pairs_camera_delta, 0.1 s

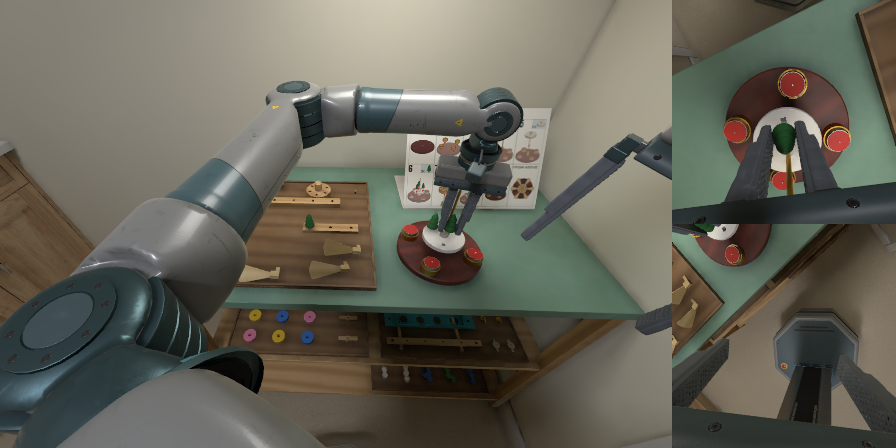R 291 55 314, -25 65 72, 60 69 -41, 128. L 265 7 631, 0 73 68, -95 -21 23, 26. Base. Head 40 43. Camera 566, 0 -73 -68

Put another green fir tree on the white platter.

R: position x=+0 y=+0 z=+0 | L: position x=+1 y=+7 z=+7 grip=-26 | base forward=+0 left=+0 turn_left=+0.0
